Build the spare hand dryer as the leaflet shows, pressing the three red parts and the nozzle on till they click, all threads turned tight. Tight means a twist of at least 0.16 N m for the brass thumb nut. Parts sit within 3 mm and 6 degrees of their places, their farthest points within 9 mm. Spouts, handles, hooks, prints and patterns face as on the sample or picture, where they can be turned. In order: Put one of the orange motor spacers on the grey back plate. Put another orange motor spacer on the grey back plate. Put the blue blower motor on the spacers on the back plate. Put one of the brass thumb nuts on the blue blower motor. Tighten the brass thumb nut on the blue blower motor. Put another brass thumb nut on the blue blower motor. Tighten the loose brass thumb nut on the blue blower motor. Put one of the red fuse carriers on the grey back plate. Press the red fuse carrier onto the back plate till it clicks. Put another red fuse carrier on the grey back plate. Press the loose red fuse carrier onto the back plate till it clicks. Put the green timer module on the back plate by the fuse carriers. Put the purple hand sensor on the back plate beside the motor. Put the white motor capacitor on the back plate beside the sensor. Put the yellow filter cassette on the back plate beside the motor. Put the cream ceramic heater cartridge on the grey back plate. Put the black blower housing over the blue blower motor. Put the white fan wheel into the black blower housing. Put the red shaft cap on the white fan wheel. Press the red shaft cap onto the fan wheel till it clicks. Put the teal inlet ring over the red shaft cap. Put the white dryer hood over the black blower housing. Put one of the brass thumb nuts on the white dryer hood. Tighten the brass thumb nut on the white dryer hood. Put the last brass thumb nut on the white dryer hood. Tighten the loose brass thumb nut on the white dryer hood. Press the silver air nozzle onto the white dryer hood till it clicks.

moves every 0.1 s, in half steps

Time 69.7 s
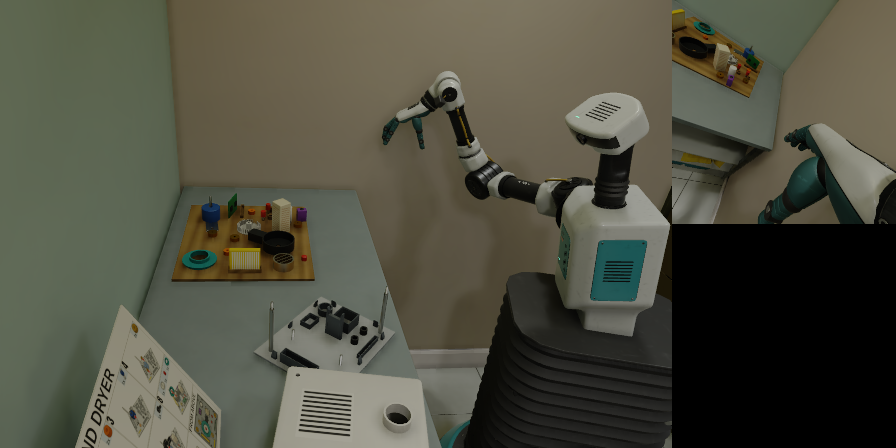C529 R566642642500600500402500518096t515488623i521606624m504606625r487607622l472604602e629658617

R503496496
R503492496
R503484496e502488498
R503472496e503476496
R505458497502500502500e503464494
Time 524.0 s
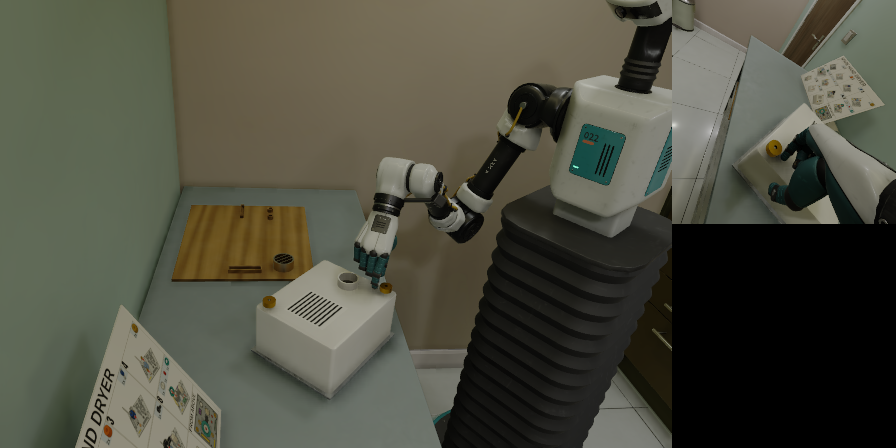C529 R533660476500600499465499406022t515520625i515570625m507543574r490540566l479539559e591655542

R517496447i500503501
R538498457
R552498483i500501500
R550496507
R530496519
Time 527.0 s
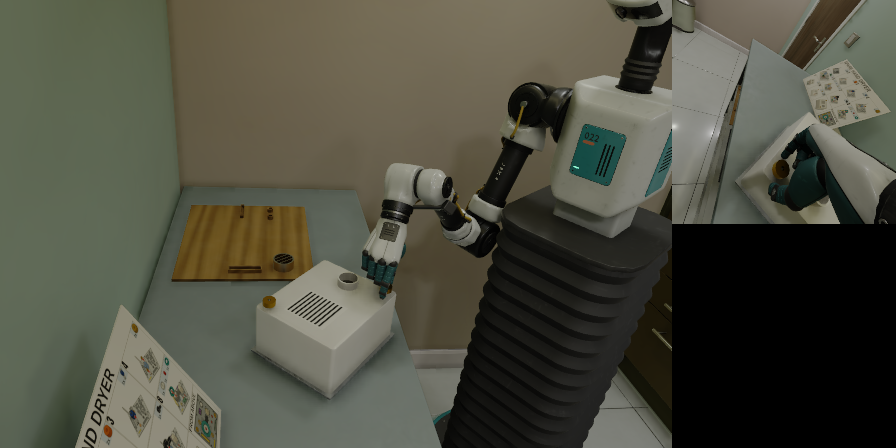C529 R537660470500600500465500406023t515520625i515574625m507543574r490540566l479539559e598657527

hold
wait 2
R511498495
R521498494
R532498501
R531496511
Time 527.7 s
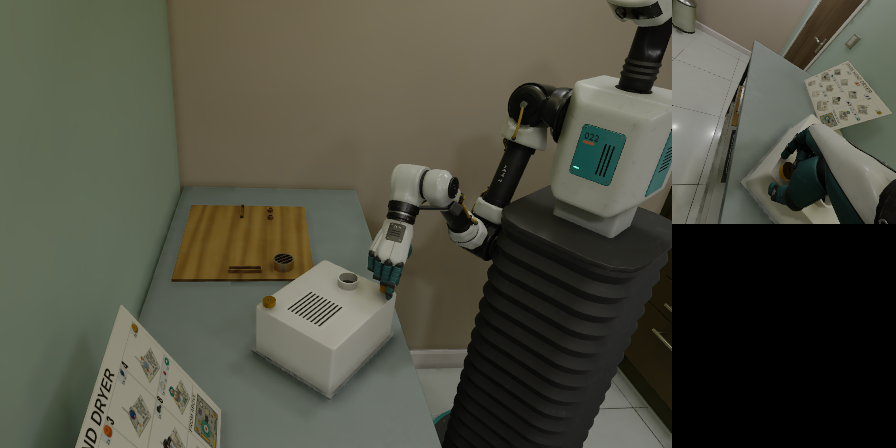C529 R541660470500600500465500406023t515520625i515574625m507543574r490540566l479539559e602657525

R518496518
R500498518
R487498509
R482498498
R478498494
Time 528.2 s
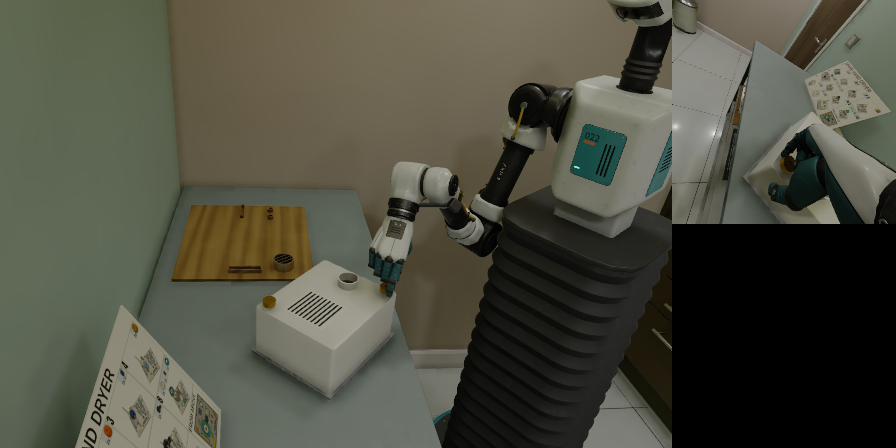C529 R540660472500600499465499406024t515520625i516576626m507543574r490540566l479539559e601658530

R478498498i499497500
R479498506
R483498512
R489498515i500496499
R492498517i500495499
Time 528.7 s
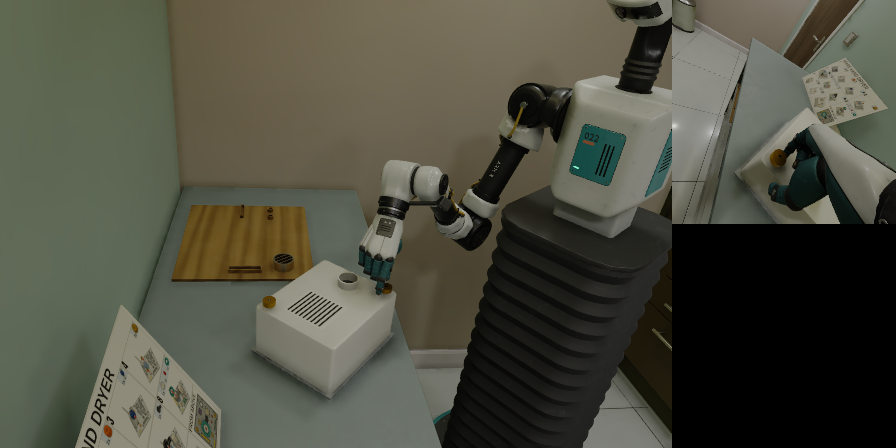C529 R536660474500600499465499406024t515520625i515575626m507543574r490540566l479539559e595656535

R500496520i500495499
R504496520i500495499
R497496516
R489498507
R488498483i501498500
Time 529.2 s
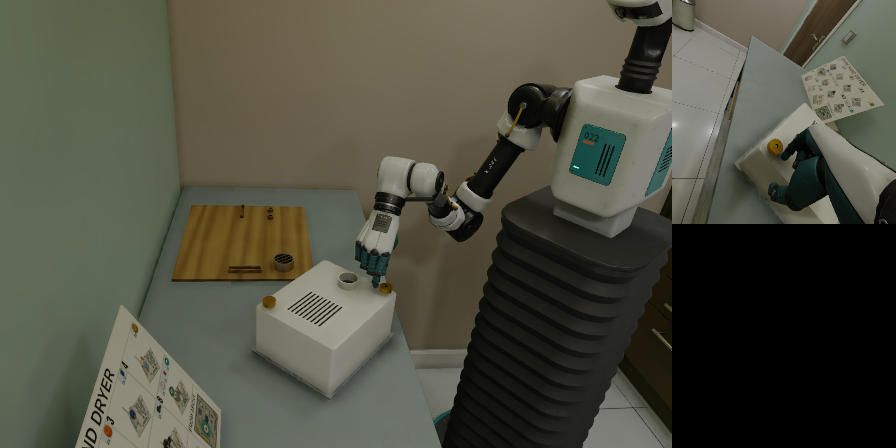C529 R534660478500600500465500406022t515520625i515571625m507543574r490540566l479539559e592655544

R496498457i500501501
R517496447i500502501
R536496457502500500500
R550496483i500501500
R550496507
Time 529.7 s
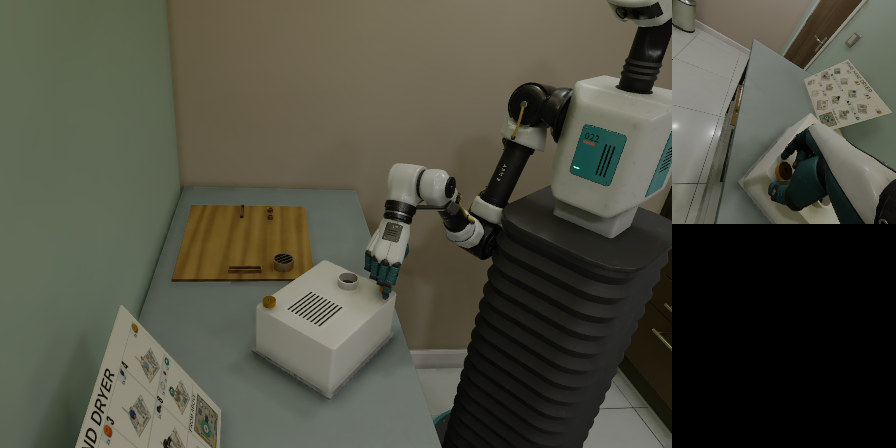C529 R540660470500600500465500406023t515520625i515573626m507543574r490540566l479539559e600657526

R530498519
R506498519
R489498509
R482498498
R478498494
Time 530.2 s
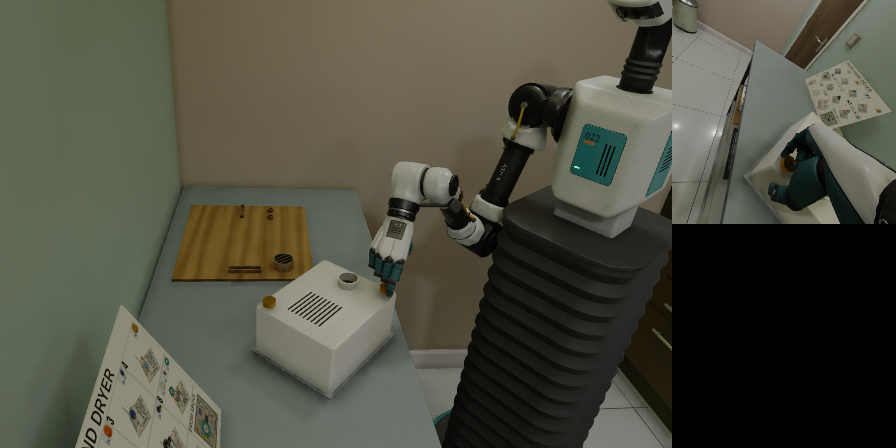C529 R540660472500600500465500406024t515520625i516575626m507543574r490540566l479539559e601658530

R476498500
R479498506i499497500
R483496512
R489496515i500496499
R492498519i500495499
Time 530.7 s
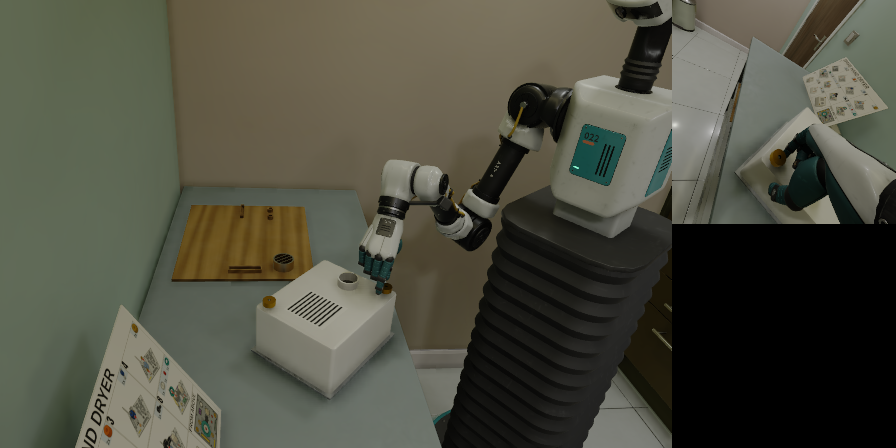C529 R536660474500600500465500406024t515520625i514576626m507543574r490540566l479539559e595656535

R498498520
R504498520i500495499
R499496516i501495499
R489496507
R486498481
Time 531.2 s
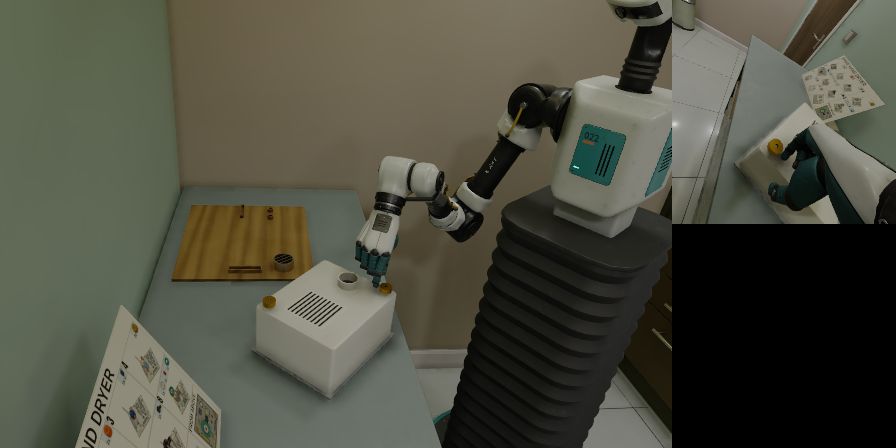C529 R534660478500600500465500406022t515520625i515571624m507543574r490540566l479539559e592655543

R494498457i500501501
R517496447i500503501
R538496457
R552498483
R550498507
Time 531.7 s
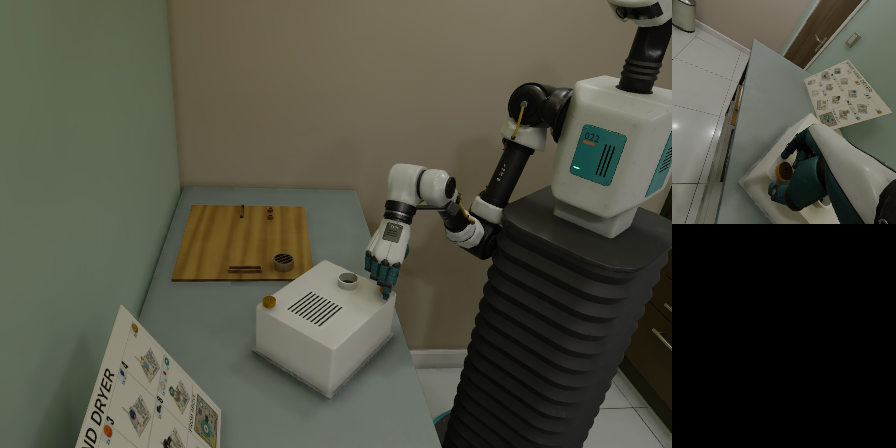C529 R540660470500600500465500406023t515520625i515573625m507543574r490540566l479539559e600657526

R530496521
R506496519
R489498509
R482498496
R476498494
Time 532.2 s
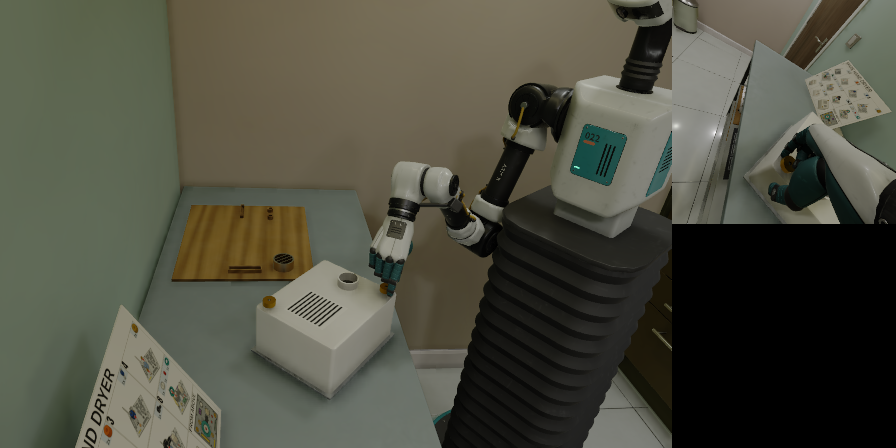C529 R541660472500600500465500406024t515520625i516575626m507543574r490540566l479539559e601658529

R476498500
R479498506i499497500
R483498512
R487498515
R492498519i499495499
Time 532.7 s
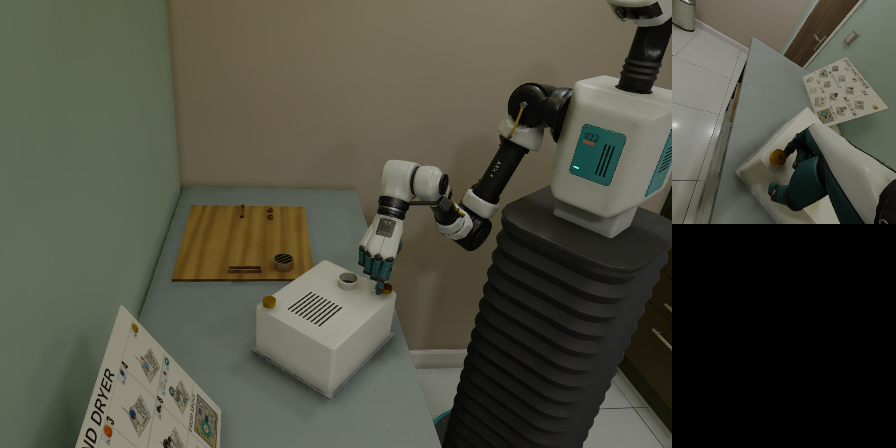C529 R535660474500600500465500406024t515520625i515576626m507543574r490540566l479539559e595656535

R500498520i500495499
R504498520i500495499
R497496516i501495499
R487496507
R488496481i501498500
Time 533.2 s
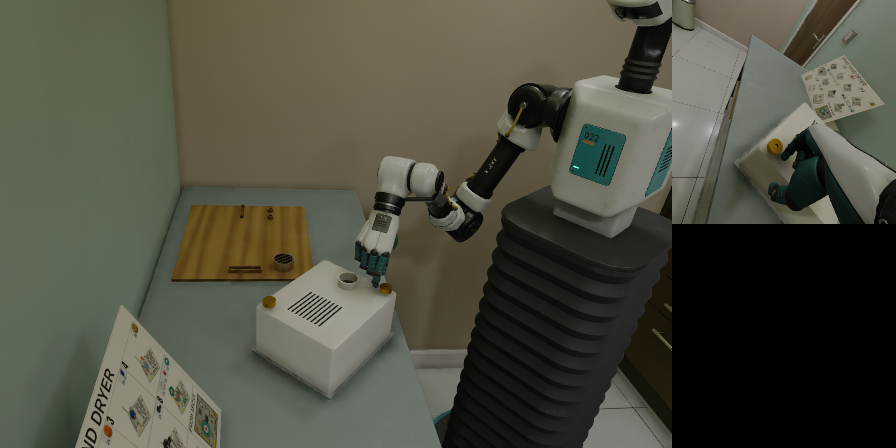C529 R534660478500600500465500406022t515520625i515570625m507543574r490540566l479539559e591655543

R492498459i500502501
R500496462
Ri500502500
R502498498i500501500
hold
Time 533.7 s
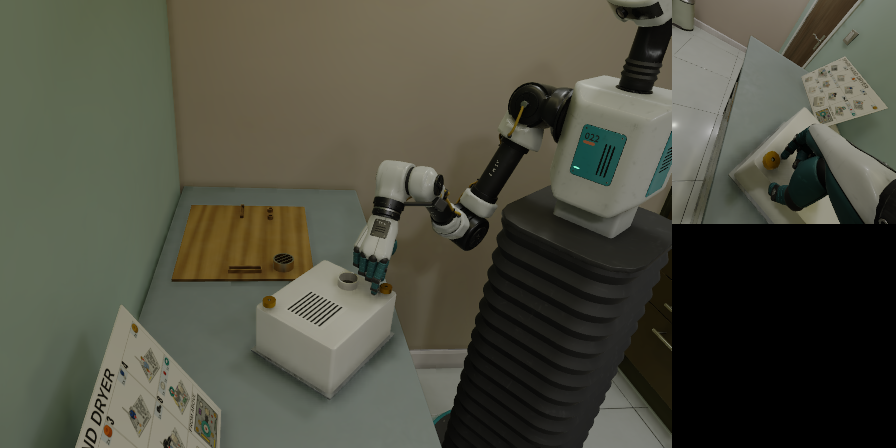C529 R533660473500600500465500406023t515520625i515573625m507543574r490540566l479539559e592656534

hold
hold
R522496482
R541496472
R554496481
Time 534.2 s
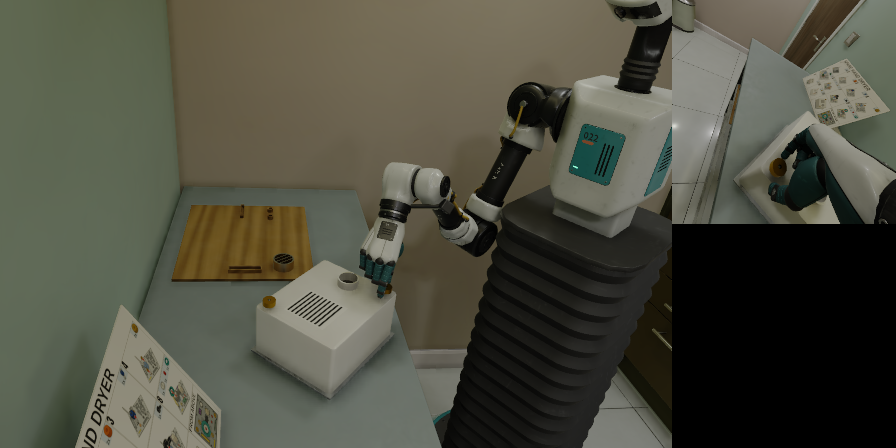C529 R538660470500600500465500406023t515520625i515573625m507543574r490540566l479539559e597657528

R552498503
R531498517
R506498519
R487498511
R480498498
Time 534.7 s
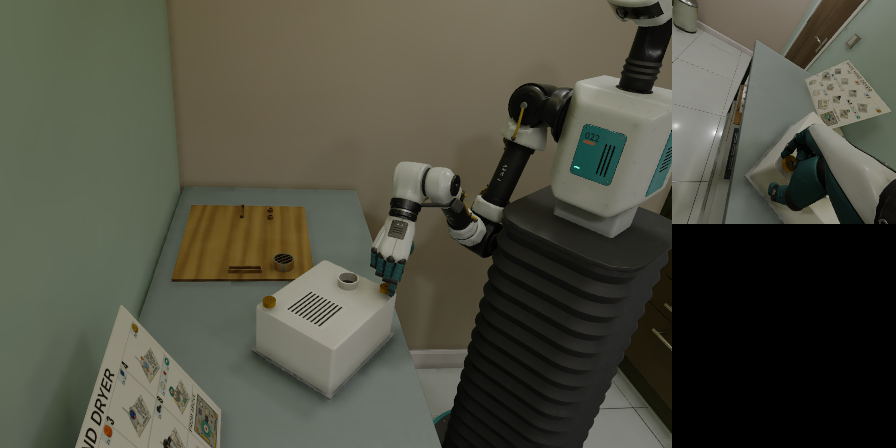C529 R542660473500600500465500406024t515520625i516575626m507543574r490540566l479539559e602658529

R478496494
R476496500
R479498506i499497500
R483498512i499497499
R489498515i499496499
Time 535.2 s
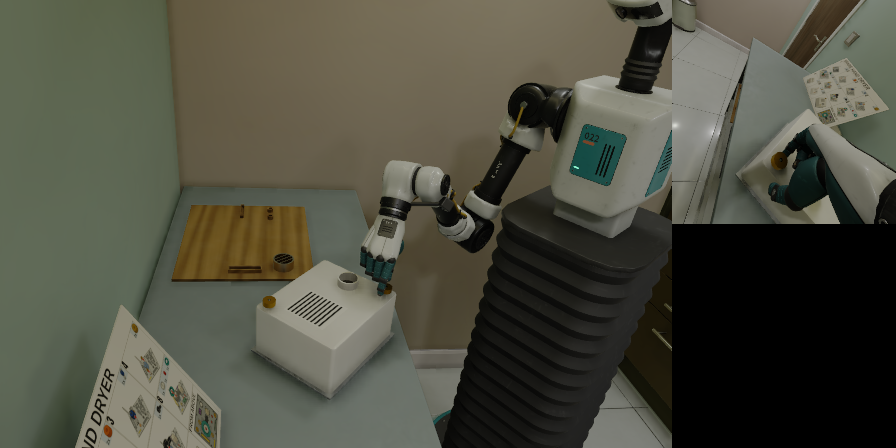C529 R536660474500600500465500406024t515520625i514576626m507543574r490540566l479539559e596657533

R492498519i500495499
R498496520
R504496520i501495500
R499496516
R489498505i501495500
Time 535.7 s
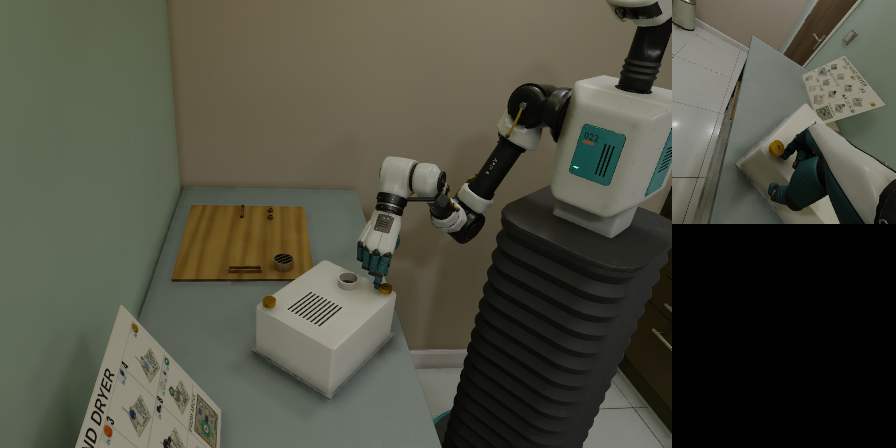C529 R535660478500600500465500406022t515520625i515572625m507543574r490540566l479539559e592656542

R486498481
R494498457i500501500
R517496449i500503500
R538496457
R552496483
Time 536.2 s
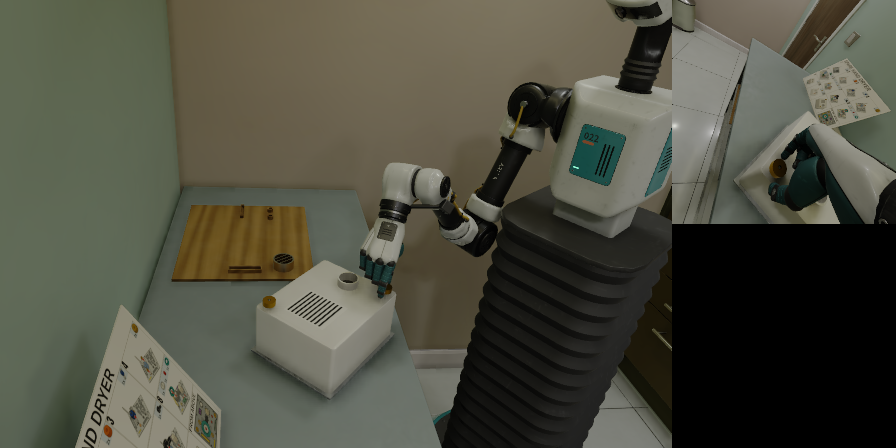C529 R538660469500600500465500406023t515520625i515573625m507543574r490540566l479539559e597656528

R550498507
R530498519
R506498519
R489498507
R482498498
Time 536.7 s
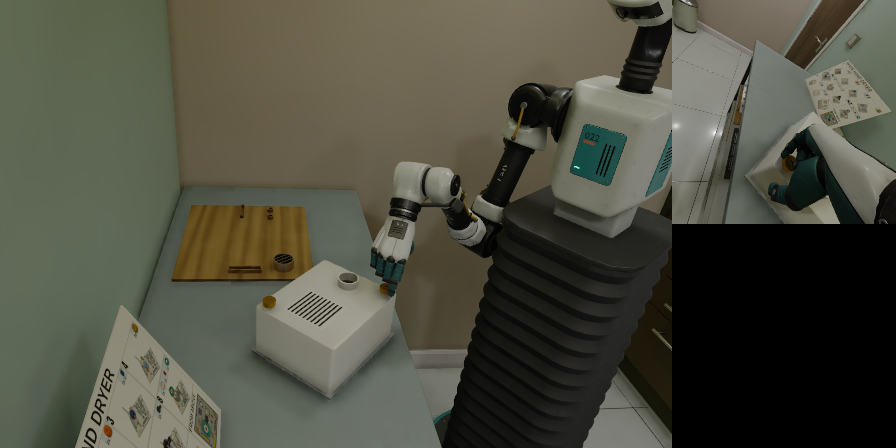C529 R542660472500600500465500406023t515520625i516574625m507543574r490540566l479539559e602658529

R478498494
R476498500
R477498506
R481496512i499497500
R488496517
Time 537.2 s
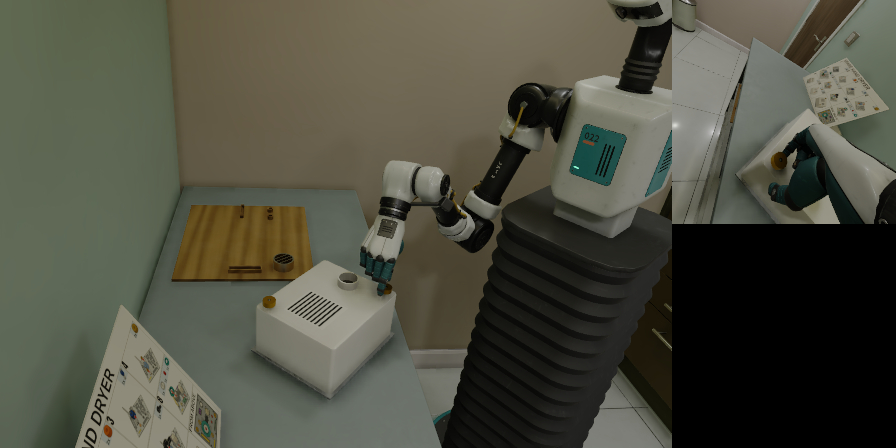C529 R536660474500600500465500406024t515520625i515576626m507543574r490540566l479539559e596657533

R492496519i499495500
R500498520i500495499
R504498518i500495499
R499498516i501495499
R489496507
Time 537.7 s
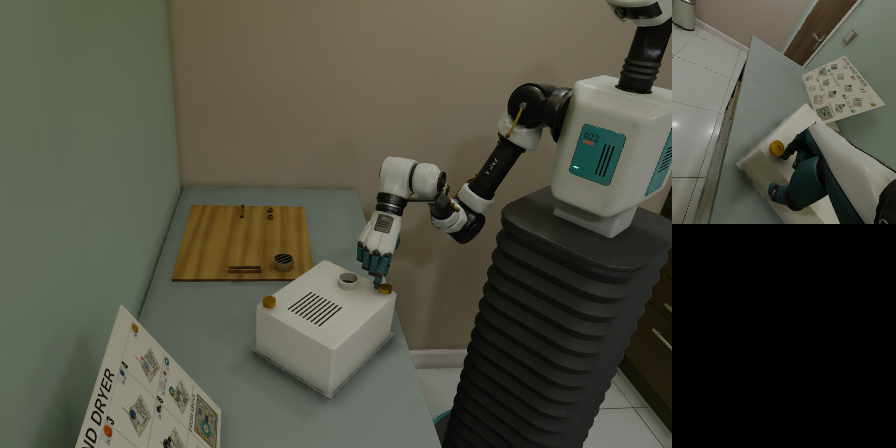C529 R535660478500600500465500406022t515520625i514572625m507543574r490540566l479539559e593656542

R486498483
R494498457i500501501
R517496447i500502501
R538496455i500502500
R550496483
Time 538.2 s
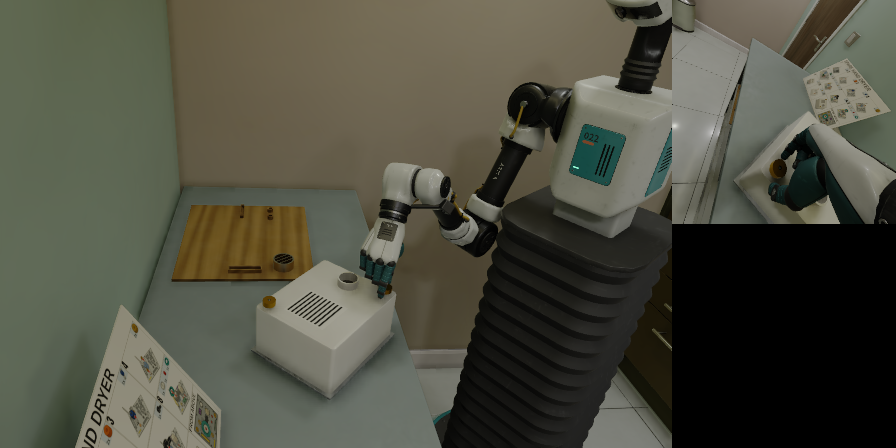C529 R538660469500600500465500406023t515520625i515573625m507543574r490540566l479539559e597657528

R550498507
R530498521
R506498519
R489496509
R482498496
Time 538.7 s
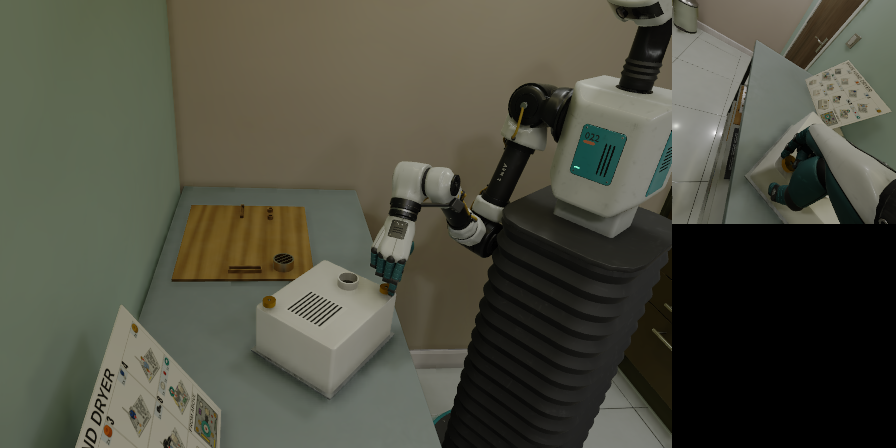C529 R542660473500600500465500406024t515520625i516575625m507543574r490540566l479539559e602658529

R478498494
R476498500i499498500
R477498508
R481496512i499497500
R489496515i500496500
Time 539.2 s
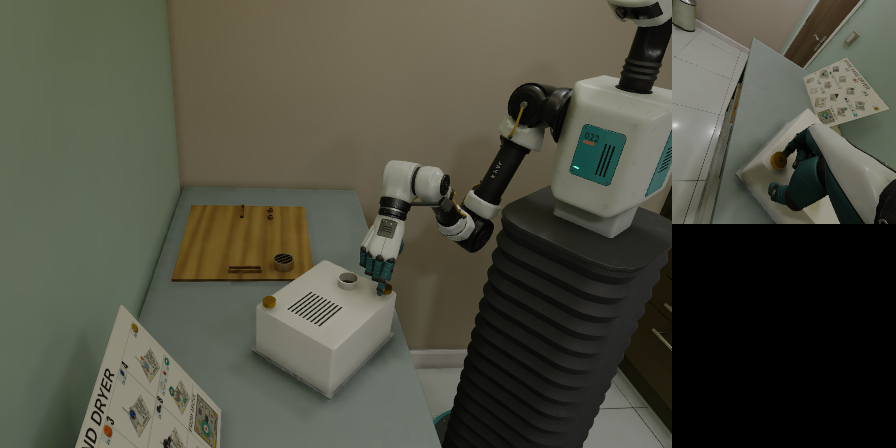C529 R536660474500600500465500406024t515520625i514576626m507543574r490540566l479539559e596657533

R494496518i500495500
R500498520
R502498520i501495499
R497498516i501494499
R489496507
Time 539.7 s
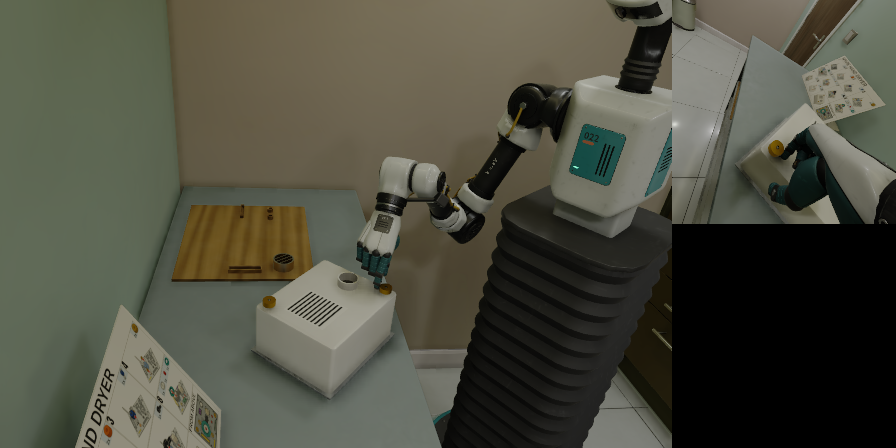C529 R535660478500600500465500406022t515520625i515571625m507543574r490540566l479539559e592656542

R488498483
R492498461i500502500
R498496462
R502496480
Ri500502500
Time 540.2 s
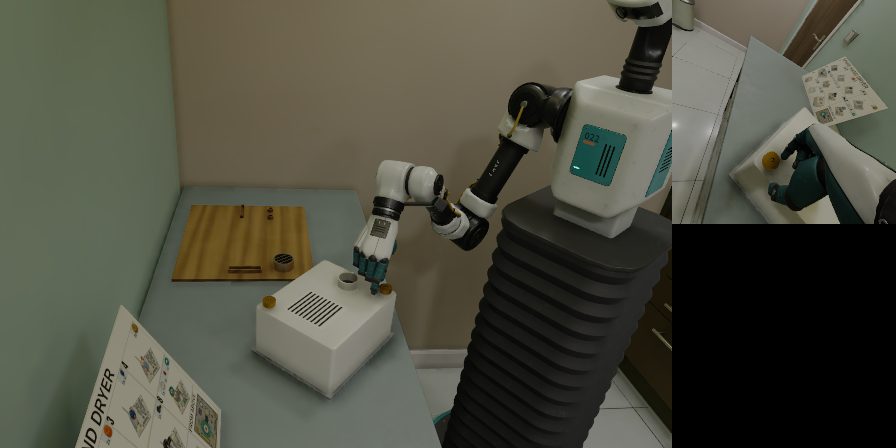C529 R533660472500600500465500406023t515520625i515572625m507543574r490540566l479539559e592656534

hold
hold
hold
R522496482
R539496471
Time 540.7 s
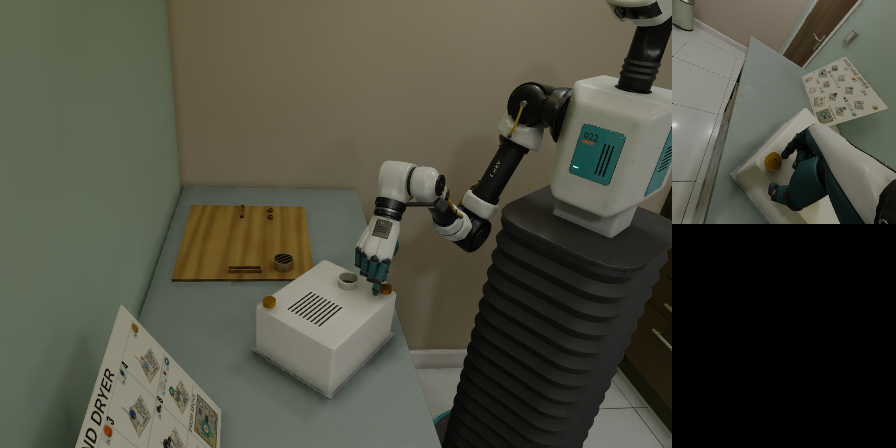C529 R535660471500600500465500406023t515520625i515574625m507543574r490540566l479539559e594656532

R552496481
R550498503
R530498519
R506498521
R489498509
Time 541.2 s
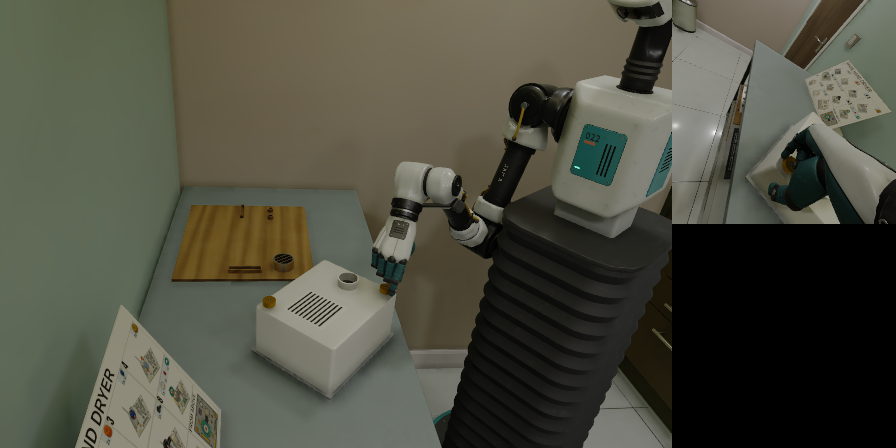C529 R542660473500600500465500406024t515520625i516574625m507543574r490540566l479539559e603658529

R482498496
R478498494i499498500
R476498500500502500500
R479498506i499497500
R483496512
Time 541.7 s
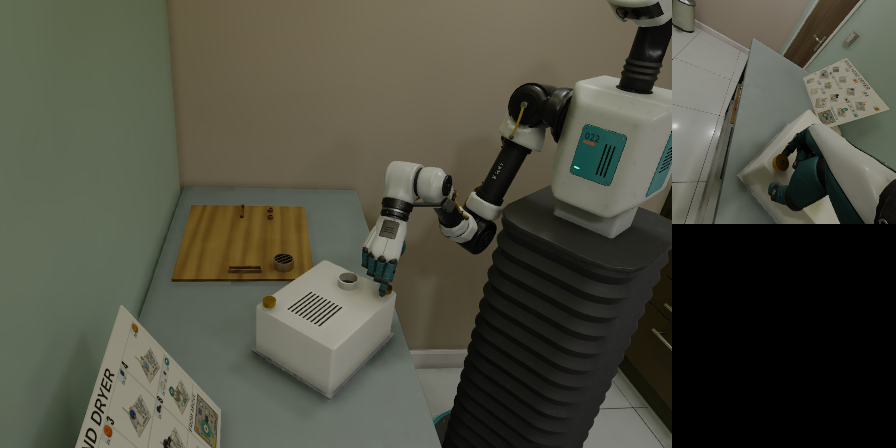C529 R537660473500600500465500406024t515520625i515576626m507543574r490540566l479539559e597657532

R489496515i499496500
R492498519i500495500
R498498520
R502498520i501494500
R497496516i501495499
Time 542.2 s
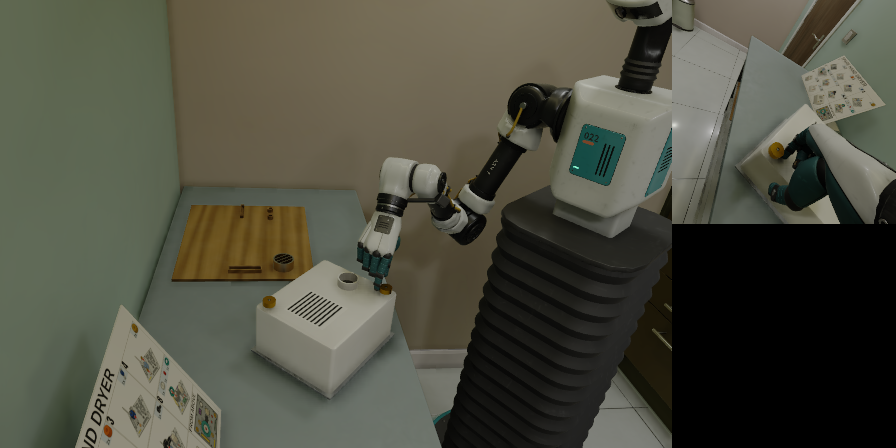C529 R535660478500600500464500407023t515520625i514573626m507543574r490540566l479539559e593656541

R489496505i501495499
R488498481i500498499
R496498457i500502500
R517496449i500503501
R538496457
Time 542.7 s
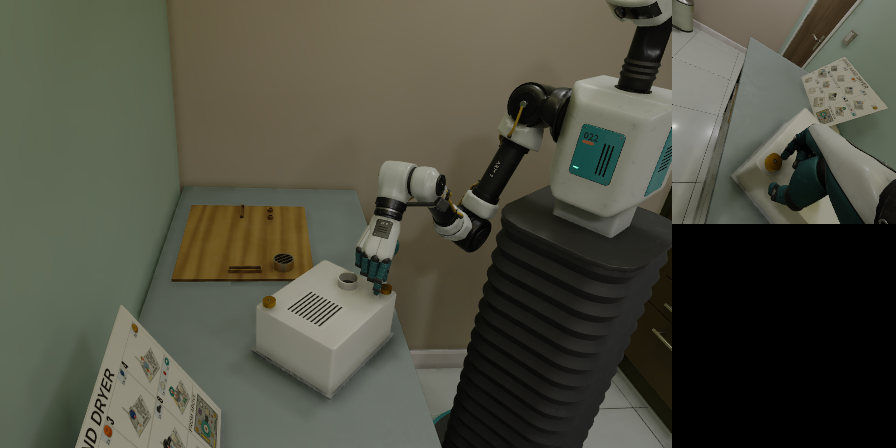C529 R535660471500600500464500407023t515520625i515572626m507543574r490540566l479539559e594656532

R550498483
R550498507
R530498519
R506496519
R489496507
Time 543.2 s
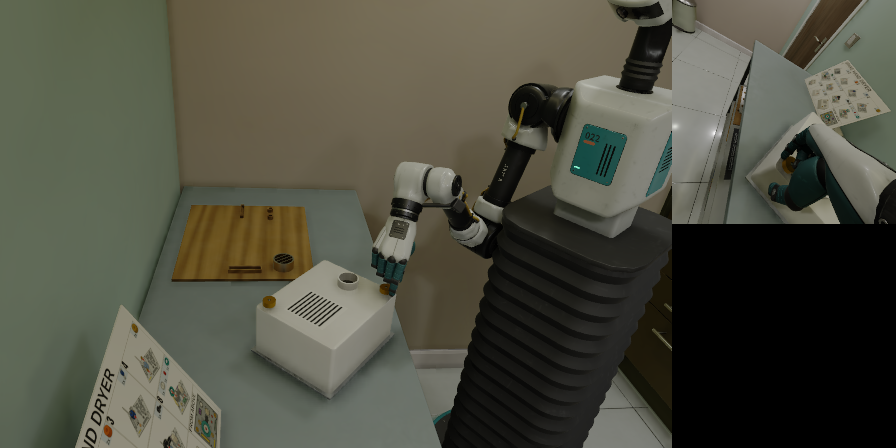C529 R542660473500600500465500407023t515520625i516574626m507543574r490540566l479539559e603658529

R482498498
R478498494i499499499
R476498500
R477498506
R481498512i499497499
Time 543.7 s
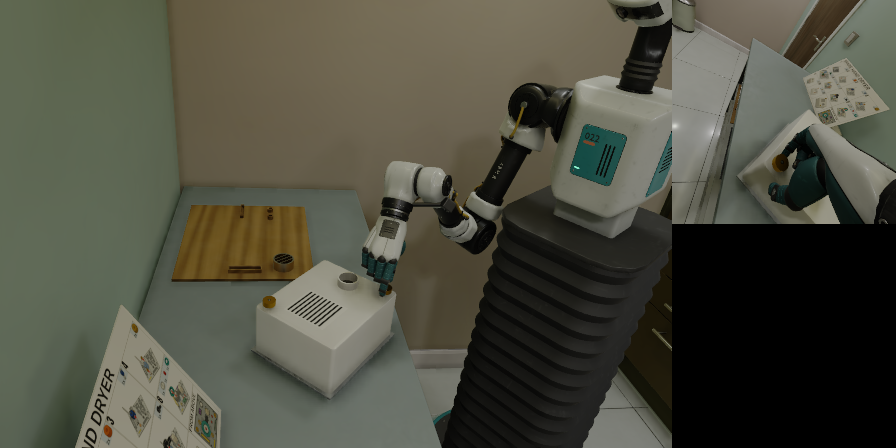C529 R537660473500600500465500406024t515520625i515576626m507543574r490540566l479539559e597657532

R488496517
R494496520i499496499
R500496520
R504498518i501495500
R497498516
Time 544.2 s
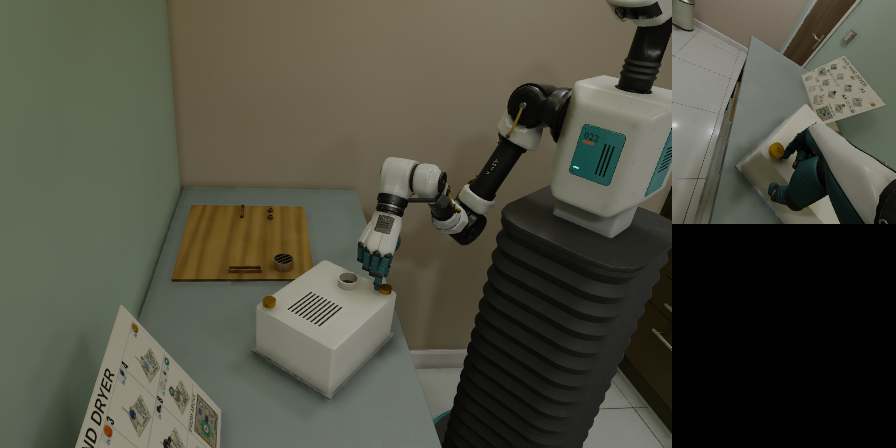C529 R535660478500600500464500407023t515520625i514574625m507543574r490540566l479539559e593656541

R487498507
R488498483
R496498457i500501500
R517496447i500502500
R536496455
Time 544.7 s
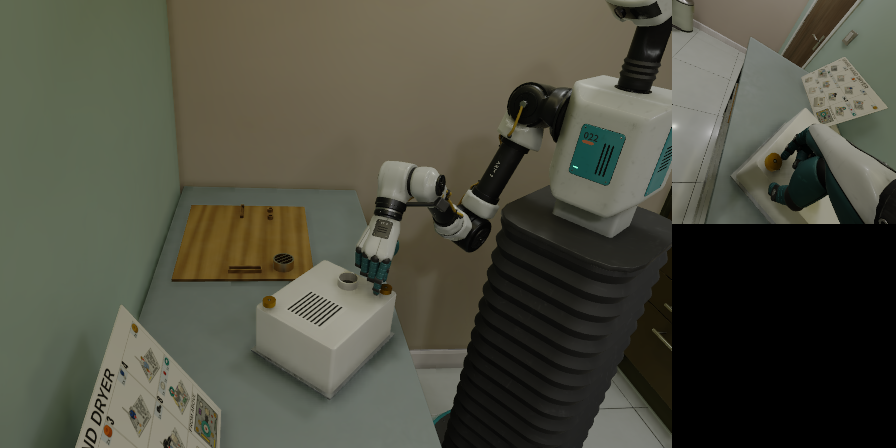C529 R535660471500600500464500407022t515520625i515572625m507543574r490540566l479539559e594656532

R550496483
R552496507i500501500
R530498521
R506498519
R487498507
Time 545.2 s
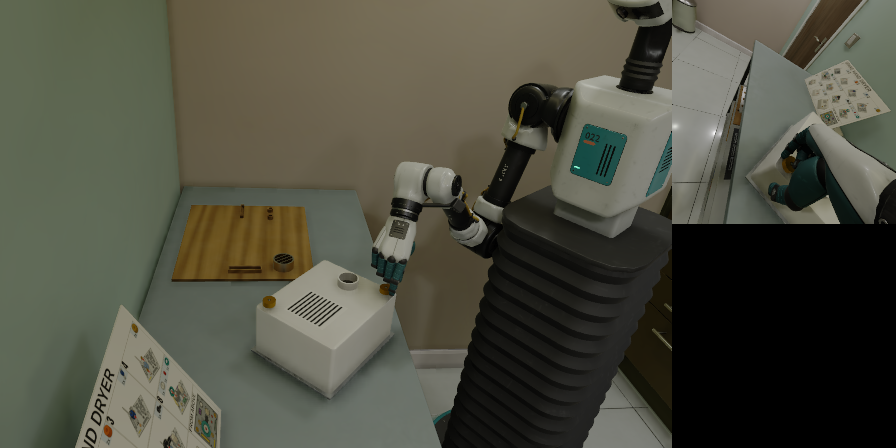C529 R542660473500600500465500406024t515520625i516574625m507543574r490540566l479539559e603658529

R482498496
R478498494
R476498500i499498500
R479498506i499497500
R483496512
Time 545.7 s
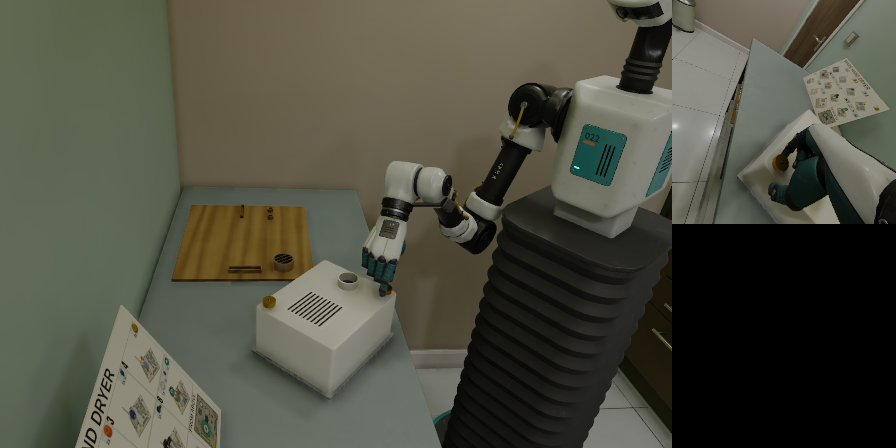C529 R537660473500600500465500406025t515520625i515576626m507543574r490540566l479539559e597657532

R488496517i499496500
R492498519i500494500
R498498520
R504498518
R499496516i501495499
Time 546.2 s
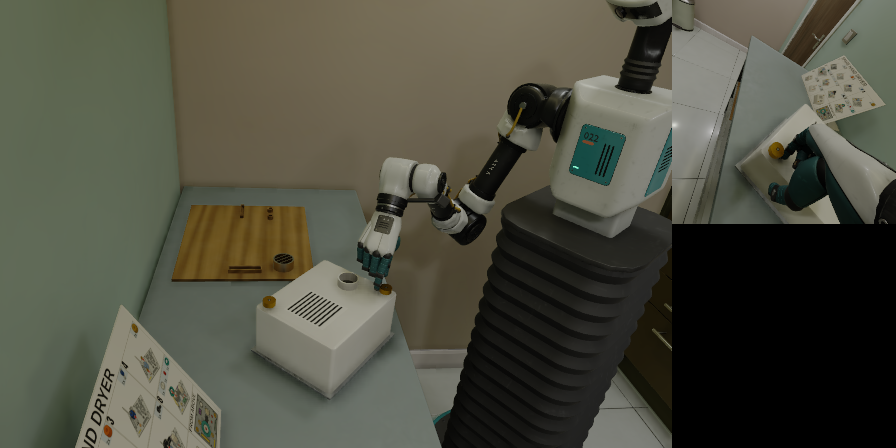C529 R535660478500600500464500407023t515520625i514573626m507543574r490540566l479539559e593656541

R489496505
R486498483
R492498459i500502500
R498496462i500503500
hold
